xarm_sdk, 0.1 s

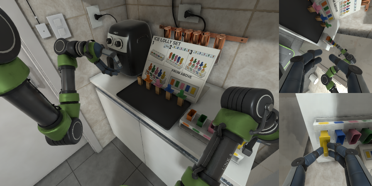R 629 -142 1042, 39 17 -90, -29 96 5, 6, tips 0 -11 144, 12 12 146, -12 11 146. L 384 309 1204, 51 -62 -60, 43 -43 80, 17, tips 0 18 145, 12 -17 147, -12 -17 147. Base. Camera 218 -169 1489, 36 66 -66, 83 -54 -9
right.set_servo_cartesian([628.8, -142.3, 1042.2, 176.6, 25.0, -164.8])
right.set_gripper_position(38)
right.move_thumb(0.0, -11.2, 144.3)
right.move_index(11.5, 11.8, 146.2)
right.move_middle(-11.5, 11.3, 146.1)
left.set_servo_cartesian([384.2, 308.5, 1203.6, 127.1, 2.8, 41.4])
left.set_gripper_position(117)
left.move_thumb(0.0, 17.6, 145.4)
left.move_index(11.5, -16.8, 146.7)
left.move_middle(-11.5, -16.8, 146.7)
base.move(0.0, 0.0, 0.0)

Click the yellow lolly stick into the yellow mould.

right.set_servo_cartesian([628.9, -141.7, 1031.5, 176.6, 24.7, -164.8])
right.set_gripper_position(0)
right.move_thumb(0.0, 9.7, 133.6)
right.move_index(11.5, -7.1, 137.2)
right.move_middle(-11.5, -4.8, 138.9)
left.set_servo_cartesian([384.4, 308.5, 1203.7, 127.1, 2.7, 41.4])
left.set_gripper_position(116)
left.move_thumb(0.0, 17.7, 145.4)
left.move_index(11.5, -16.1, 146.7)
left.move_middle(-11.5, -16.9, 146.7)
